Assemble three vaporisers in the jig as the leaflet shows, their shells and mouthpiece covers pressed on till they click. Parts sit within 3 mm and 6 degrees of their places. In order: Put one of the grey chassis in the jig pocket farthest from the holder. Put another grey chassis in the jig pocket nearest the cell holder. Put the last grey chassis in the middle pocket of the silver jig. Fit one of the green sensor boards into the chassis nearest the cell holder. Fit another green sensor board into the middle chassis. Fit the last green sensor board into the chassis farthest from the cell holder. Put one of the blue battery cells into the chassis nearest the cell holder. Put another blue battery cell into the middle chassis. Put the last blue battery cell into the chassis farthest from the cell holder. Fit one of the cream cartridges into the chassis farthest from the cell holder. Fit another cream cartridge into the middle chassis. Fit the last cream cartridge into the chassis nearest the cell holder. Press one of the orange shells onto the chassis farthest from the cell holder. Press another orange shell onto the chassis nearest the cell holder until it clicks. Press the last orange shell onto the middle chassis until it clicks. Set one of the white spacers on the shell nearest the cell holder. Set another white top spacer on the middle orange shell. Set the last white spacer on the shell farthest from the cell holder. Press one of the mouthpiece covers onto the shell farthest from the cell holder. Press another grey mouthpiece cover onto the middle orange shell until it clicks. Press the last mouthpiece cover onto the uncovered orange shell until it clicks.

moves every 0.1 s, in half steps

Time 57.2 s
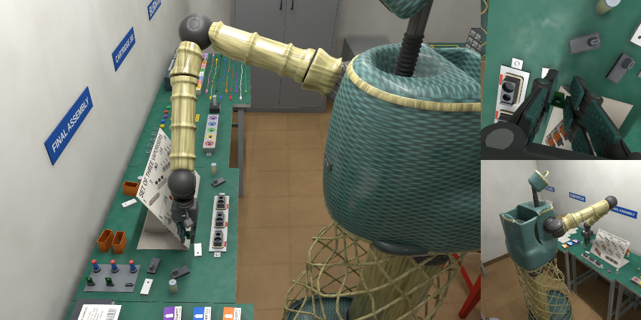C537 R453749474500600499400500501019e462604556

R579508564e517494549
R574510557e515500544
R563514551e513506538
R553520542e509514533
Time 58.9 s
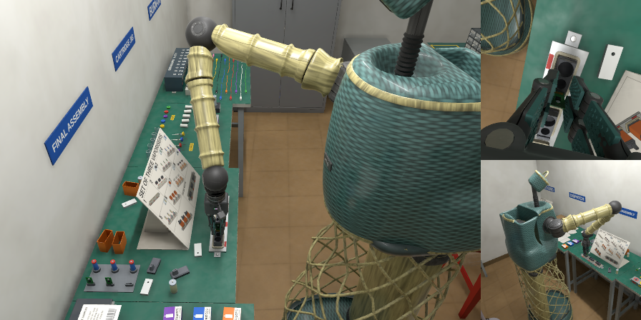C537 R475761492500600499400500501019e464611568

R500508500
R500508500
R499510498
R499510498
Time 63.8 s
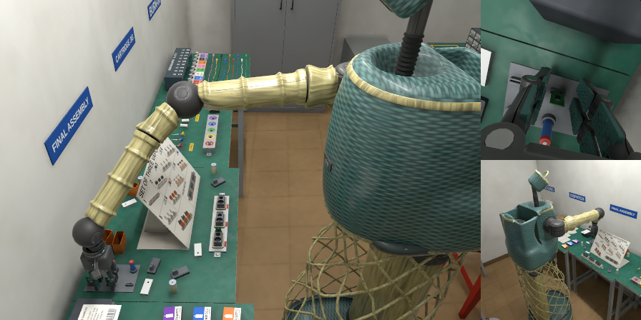C537 R387767439500600500400500501038e453644514

R500510500
hold
R502500499
R502500499500500500474
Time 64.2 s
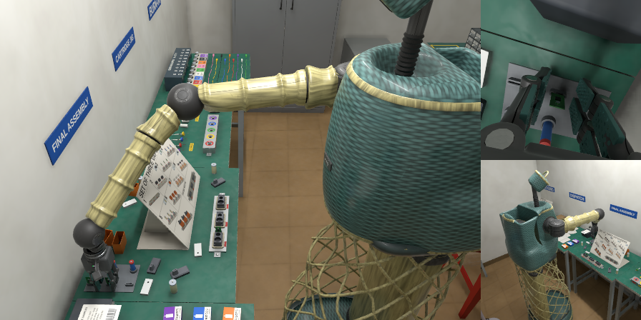C537 R387769439500600500400500501038e453646514

hold
hold
hold
R500496500
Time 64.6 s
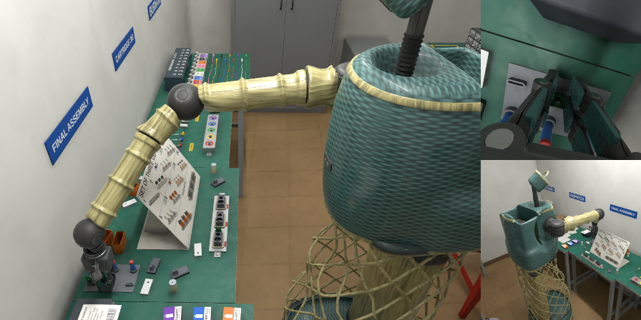C537 R387769439500600500400500501019e453646515

R500488500
R502478499500500500490
R508466503
R518458508
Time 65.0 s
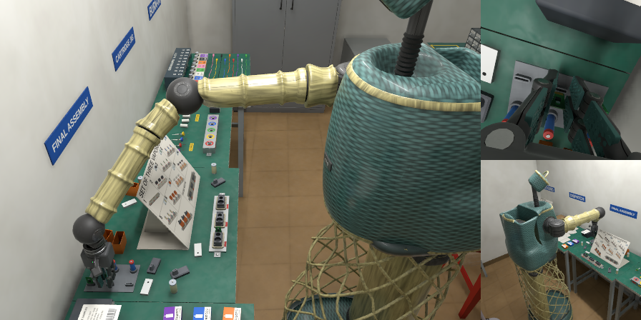C537 R388763440500600500400500501019e453641516

R539452517
R560454526e501434553
R577454532e504430561
R589458536e507432562
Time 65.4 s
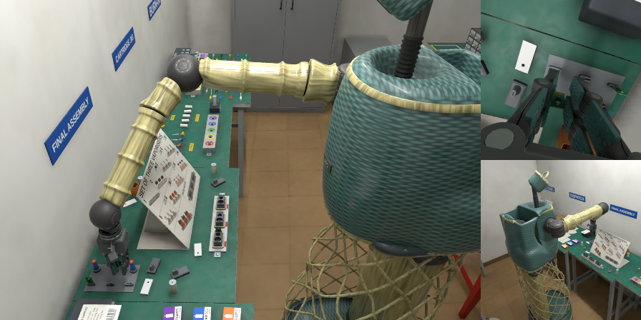C537 R402753445499600500400499501019e453627526

R592460537e509434557
R596468536e511442551
R595472540e514442548
R594478547e516446545
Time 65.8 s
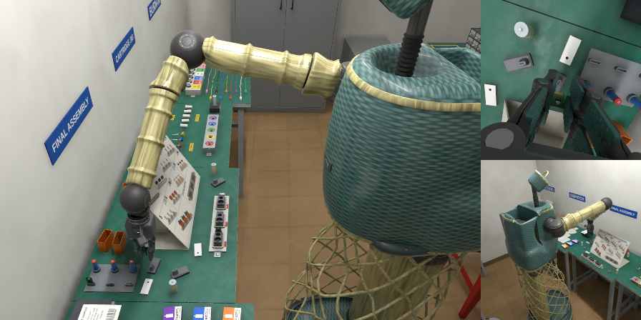C537 R422746454499600499400499501019e456613538

R590486555e517458554
R584496566e517468555
R576504573e518474557
R574508579e519480559
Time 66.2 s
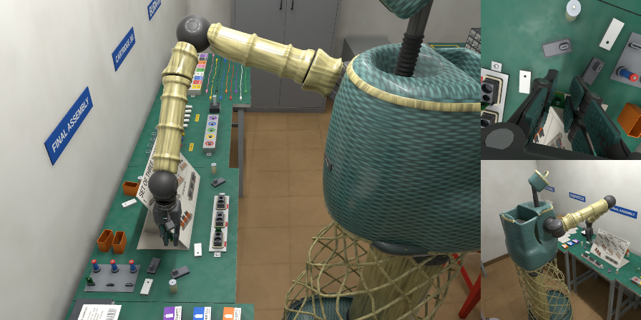C537 R440746468500600499400500501019e460604550

R568510581e520484563
R565512584e523488564
R563512585e525490563
R561514586e525494565
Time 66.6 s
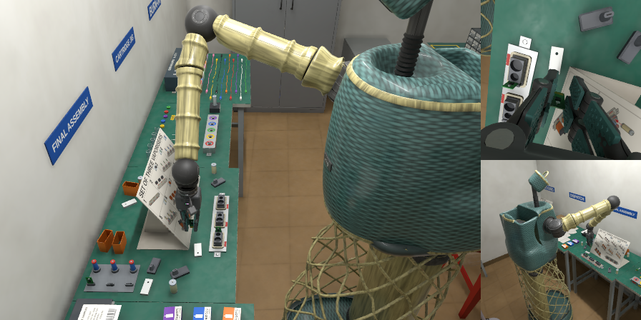C537 R455748487500600499400500501019e465601564

R561516586e527500564
R559516584e530504566
R555516580e531508567
R550518573e528510562
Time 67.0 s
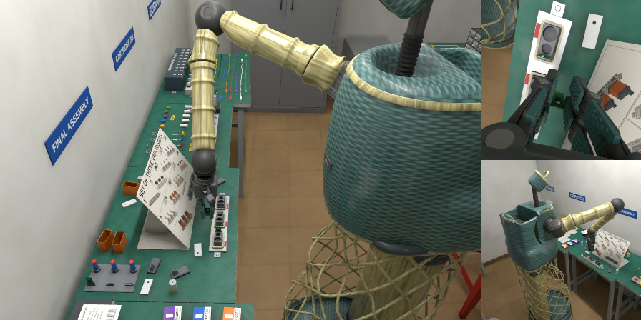C537 R467752505500600499400500501019e472601579

R544518562e527512552
R537518552e525512546
R529518542
R521520532
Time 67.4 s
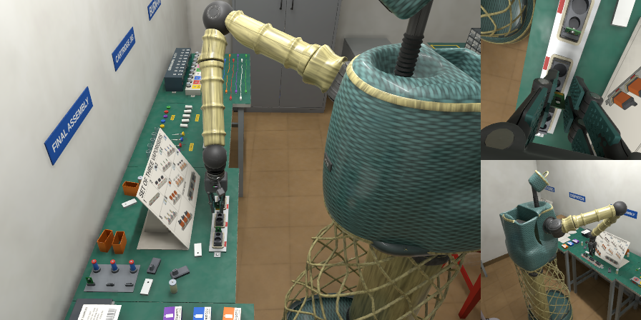C537 R475756516500600499400500501019e477604590

R513522516
R503520503
R499512498
hold
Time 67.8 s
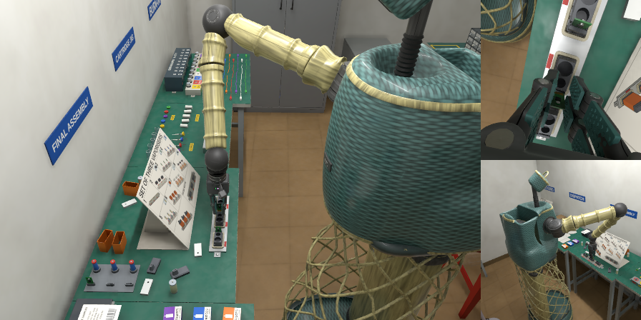C537 R476760517501600500400501501019e477607591

hold
hold
R500502500
R500504500
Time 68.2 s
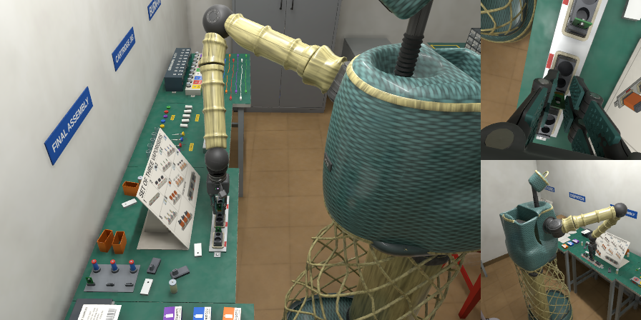C537 R476760517500600499400500501019e477607591

R500506500
R500508500
R499508498
R499510498
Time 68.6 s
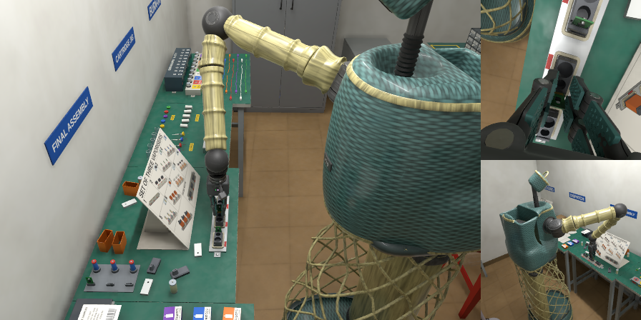C537 R476762517501600500400501501019e476609590

R500510500
R502508499
R502508499
R499508498
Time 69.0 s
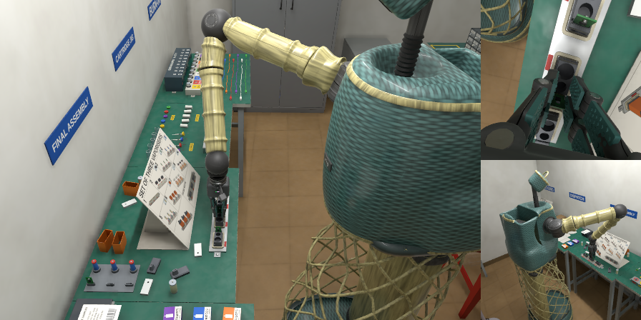C537 R476764517500600500400500501019e476611590

R499508498
R502508499
R502506499
hold
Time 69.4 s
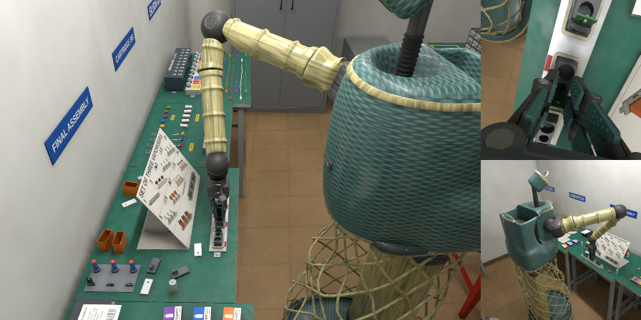C537 R476765517500600500400500501019e475612589

R500504500500500500500
hold
R500500500
hold
hold
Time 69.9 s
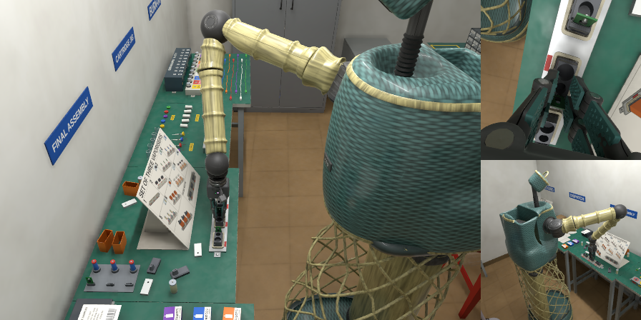C537 R476765517500600500400500501019e475612589

hold
R499500498500500500513
hold
hold
hold
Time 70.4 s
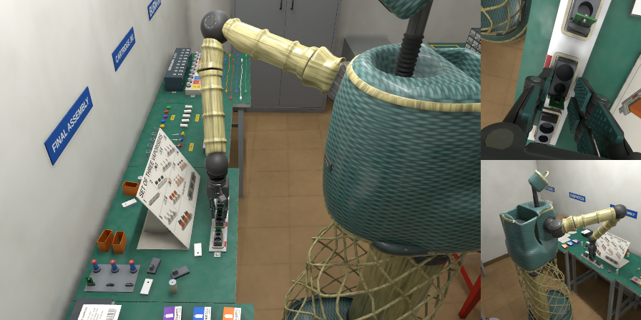C537 R475765517500600500400500501032e475612589

R502498499
R502482499
R499462496
R485450478
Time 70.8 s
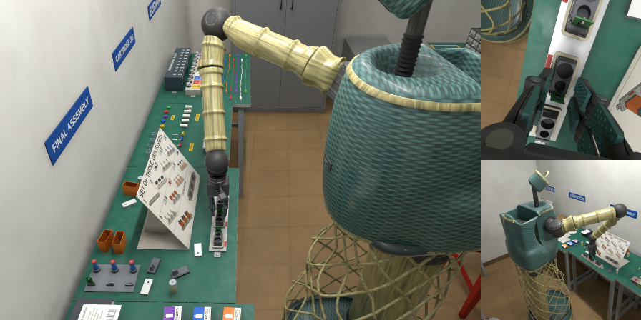C537 R475761517500600500400500501032e476608590

R465448456500500500506
R450454433e480464448
R443460421e473474437
R441466416e470480428
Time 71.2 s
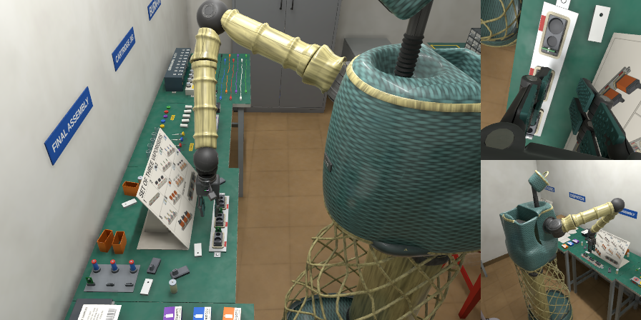C537 R466751504500600500400500501038e472600579

R442472411e469488426
R445476408e470496430
R446478407e472500429
R445482408e474504428
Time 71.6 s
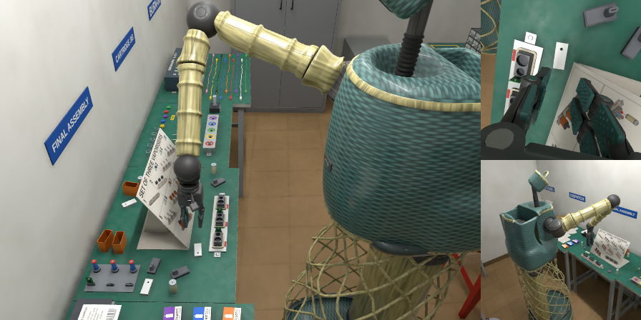C537 R455746487501600500400501501038e466598563

R441488409e475512430
R434492414e476518434
R428494421e479524440
R422500427e480532448
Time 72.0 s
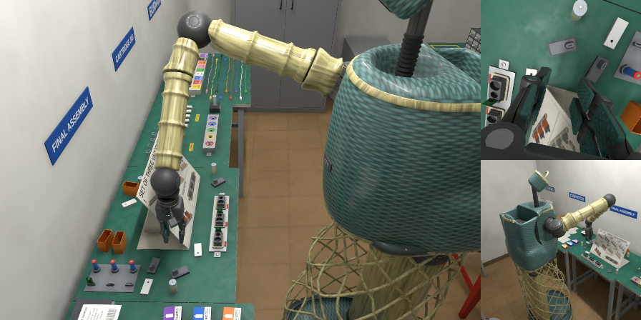C537 R439743465501600500400501501038e460602548

R414506433e480538450
R409512443e481546452
R404514452e484546455
R402516457e486548454
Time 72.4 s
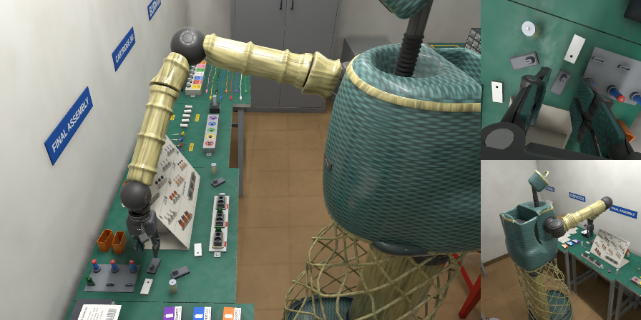C537 R419745452501600500400501501038e456612537

R400518464e487554456
R397520467e488560453
R397524472e490562448
R402526474e494568451
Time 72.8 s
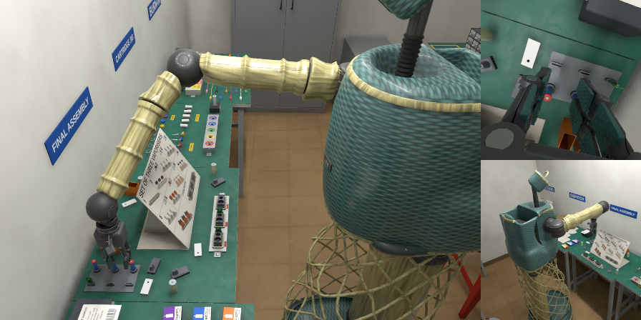C537 R397750445502600500400502501038e453625526

R406524479
R416524483
R426524486
R440524489
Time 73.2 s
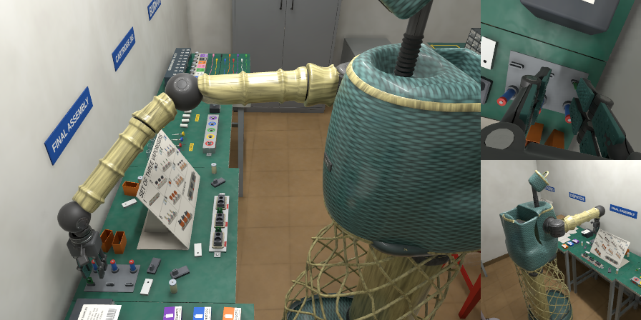C537 R380754441502600500400502501038e453639514

R452524493
R470524499
R486524501
R494516502
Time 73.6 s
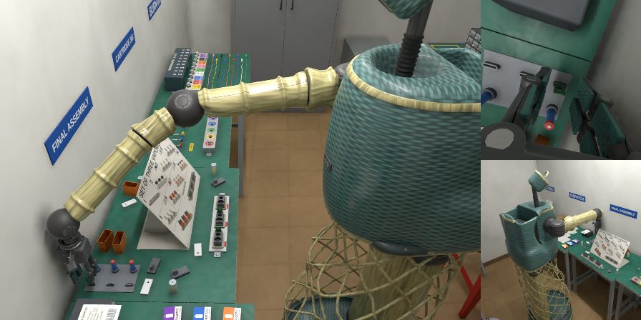C537 R371760439501600500400501501038e454648507

hold
hold
R500514500e503516501
R500528500
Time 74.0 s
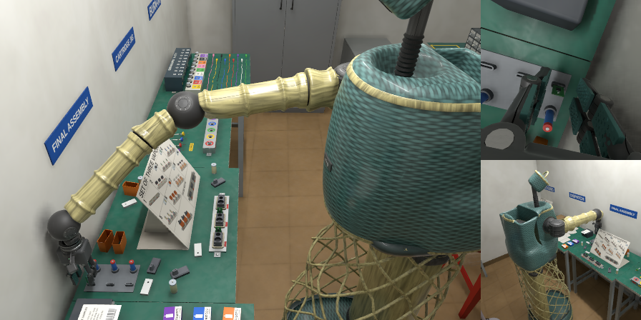C537 R371761439500600500400500501038e454649506

R500536500
R498532501
R501522502
R502510499
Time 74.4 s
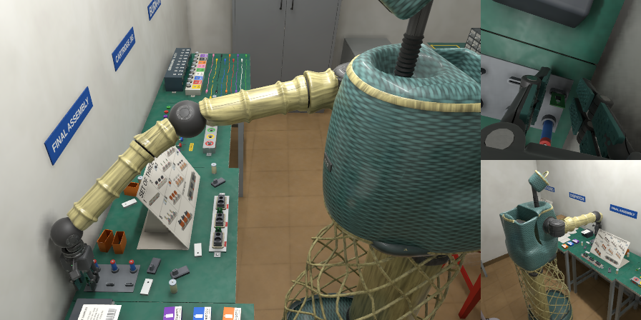C537 R371768440501600500400501501038e455655504

R500502500
hold
R500500500500502500474
hold
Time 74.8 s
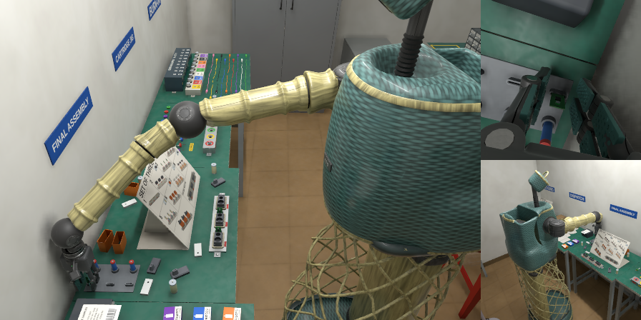C537 R371769440500600500400500502038e455655504

hold
R500498500
R500496500
R500488500
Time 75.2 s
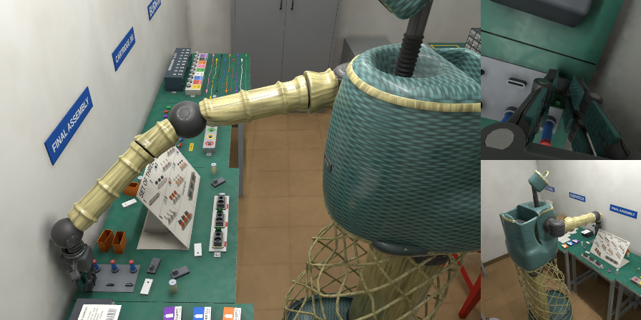C537 R371769440500600500400500502019e455655504

R503478501
R514468503501500502490
R530464505
R549460511e489440554
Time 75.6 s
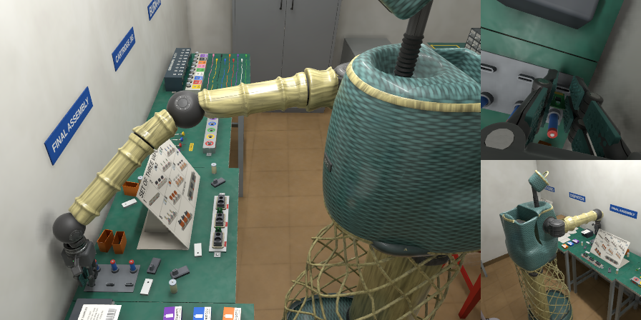C537 R374763440499600500400499502019e454647509

R569456516e493430569
R583454519
R590452523
R596454525e504424561
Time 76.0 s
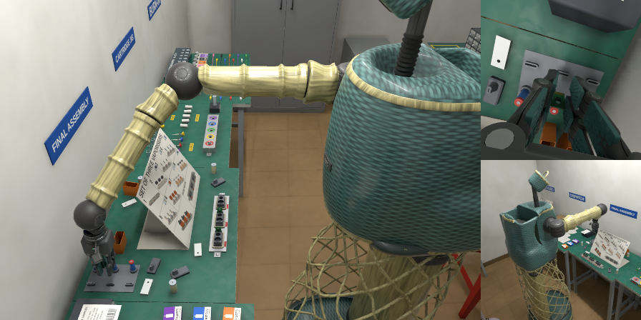C537 R388754444498600500400498502019e453629523

R596454527
R596458531
R594460532e514436552
R594466538
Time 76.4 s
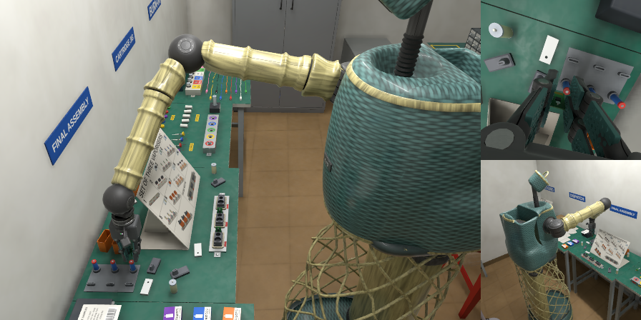C537 R409745450498600500400498502019e456613535

R592472543
R589478553e519454555
R585486563
R577496575
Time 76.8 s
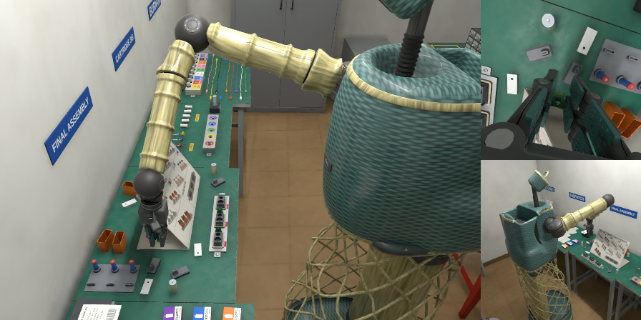C537 R431739462499600500400499502019e460601547

R569504583e524476566
R562510587e524488572
R557514590e525490570
R553516591e527492569
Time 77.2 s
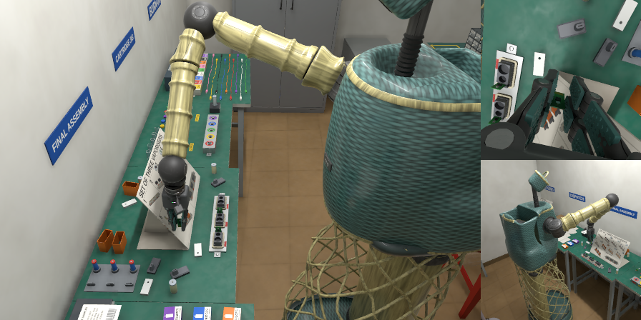C537 R445741480499600499400499502019e465597562

R552518594e530496570
R548518595e531498569
R547520593e534502575
R547520593e537506573
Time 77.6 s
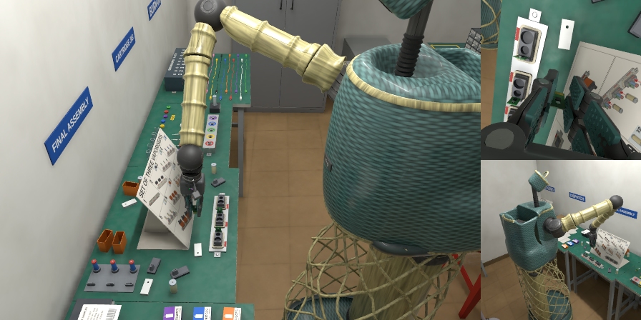C537 R455744498499600499400499502019e473597578

R545520594e542506574
R545520594e544508575
R545522592e546510574
R542522586e547512570
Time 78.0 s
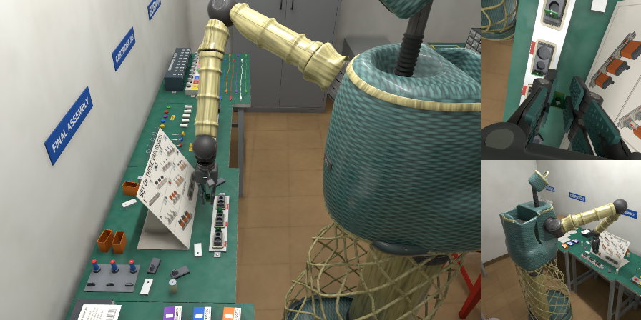C537 R466750522499600499400499502019e483598595

R538522580e546514564
R533520569e542512552
R530520559e536512542
R523520547e528514534
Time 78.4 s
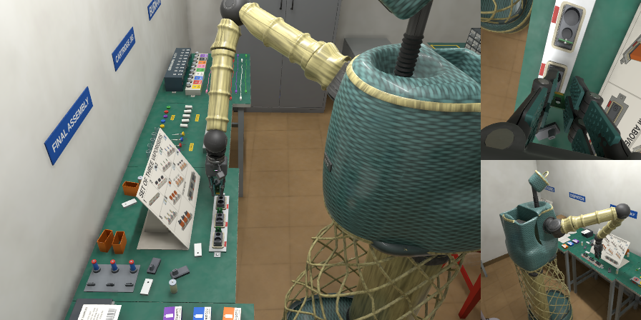C537 R474754537499600499400499502019e493601608

R515522533e515516522
R508524516502498499500e501518508
R502520506e493516498
R500512500e495510498
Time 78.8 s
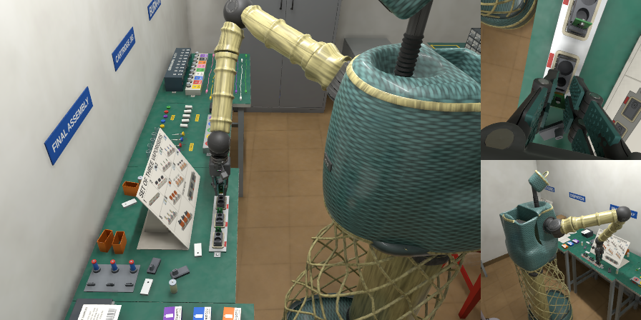C537 R476759542500600500400500501019e494605611

Re497502499
hold
hold
hold
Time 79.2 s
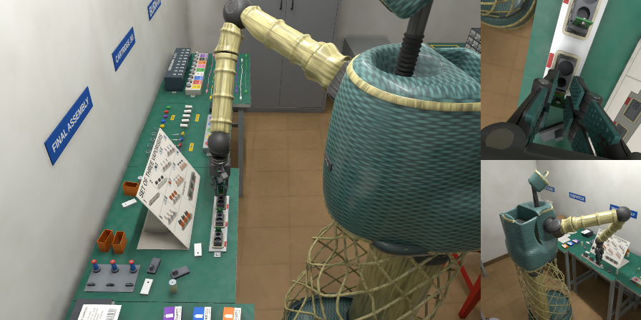C537 R476760542500600500400500501019e494605611

R499500498
R499502498
R500506500
R500508500
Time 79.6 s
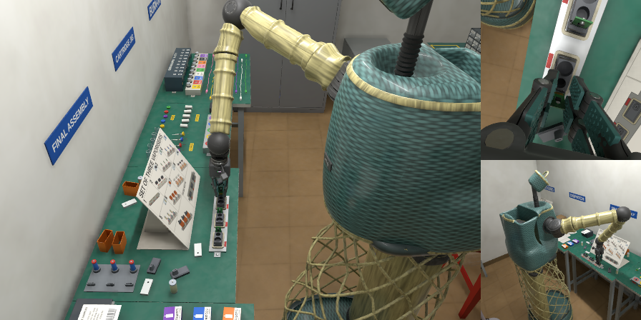C537 R476761542500600500400500501019e493606610

R499508498
R501508497
R502508499
R502510499
